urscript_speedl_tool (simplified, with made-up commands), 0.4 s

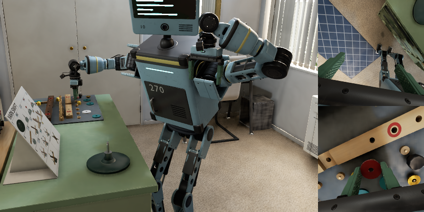R -539 596 1981, -2 100 0, -10 0 99, 42. L 178 275 1171, -1 100 0, -78 -1 62, 110. Base. Camera 643, 0 31 95, 100 -1 0

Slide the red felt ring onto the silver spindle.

right: speedl(in_tool([-0.037, -0.159, -0.041, 0.00, -0.01, -0.14]), a=5)
right: rq_move(181)
left: speedl(in_tool([0.000, 0.000, 0.000, 0.00, 0.00, 0.00]), a=5)
left: rq_move(0)
set_base([0.000, 0.000, 0.000])
